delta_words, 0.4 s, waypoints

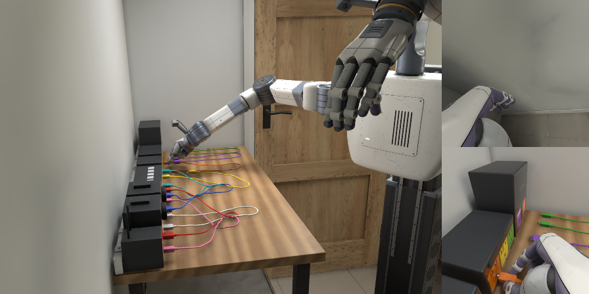R -234 510 1503, -60 80 -7, -12 -1 99, 2, tips 16 34 124, 16 56 126, 7 45 62, -10 43 56, -22 41 51. L 200 118 546, 0 100 0, 77 0 64, 96, tips 15 12 123, 21 -106 124, 4 -106 125, -13 -107 122, -28 -104 102. Base. Camera 551, -1 29 96, 100 2 0

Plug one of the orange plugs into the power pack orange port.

R left 6 down 1 near 3 tipaway 0 close 2t504524491i504474487m500499500r500500500l501499501 L left 1 B500500500
